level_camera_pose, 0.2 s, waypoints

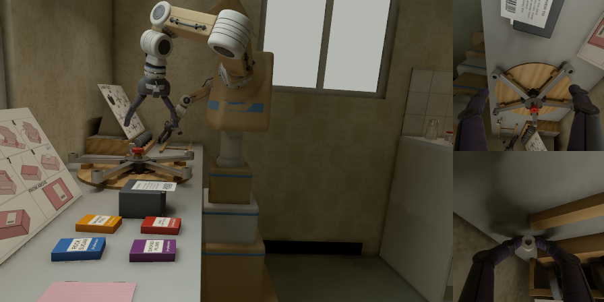R -390 328 1892, -49 85 19, -36 0 -93, 18, tips 0 -18 146, 0 17 146. L -223 106 933, -11 95 29, -94 0 -34, 126, tips 0 75 146, 0 -74 147. Base. Camera 1125, 1 19 98, 100 -6 0
R402582723451585519464500407018t500500500i500500500 L444527483489595529406500466126t500500500i500500500 B500500500

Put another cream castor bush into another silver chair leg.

R402582723451585519463500407002t500508497i500488496 L444527483490595529406500466126
